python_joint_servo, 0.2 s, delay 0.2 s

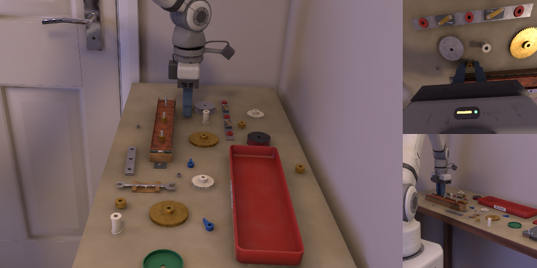R joints -21 38 92 1 50 36, 604 216 20, 0 1 -100, -25 -97 -1, 22. Torso joints 435. Base. Camera 367 -687 444, 26 85 -47, 96 -27 5
arm.servo_j([-0.375, 0.655, 1.603, 0.009, 0.879, 0.626])
arm.gripper.move(0.022)
torso.move(0.435)
base.move(0.000, 0.000, 0.000)

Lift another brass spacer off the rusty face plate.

arm.servo_j([-0.358, 0.539, 1.645, 0.009, 0.952, 0.610])
